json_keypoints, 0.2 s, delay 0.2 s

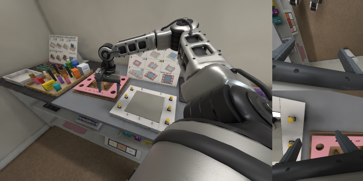R 472 -249 105, 11 11 -99, 71 68 16, 86. L 292 199 396, 0 0 -100, 0 100 0, 110. Base. Head -48 39. Camera 98 -63 427, 52 -57 -63, -74 -68 0
{"right": {"points": [458.2, -262.4, 223.6, 433.8, -284.7, 96.7, 509.2, -212.8, 113.5]}, "left": {"points": [291.9, 199.3, 516.2, 292.0, 264.2, 396.2, 291.9, 134.2, 396.3]}, "base": [0.0, 0.0, 0.000], "head": [-0.830, 0.688]}

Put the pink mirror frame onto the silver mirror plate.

{"right": {"points": [528.4, -336.7, 224.8, 488.0, -361.9, 101.8, 581.2, -304.8, 108.3]}, "left": {"points": [292.1, 199.6, 516.3, 292.1, 264.5, 396.3, 292.0, 134.5, 396.4]}}
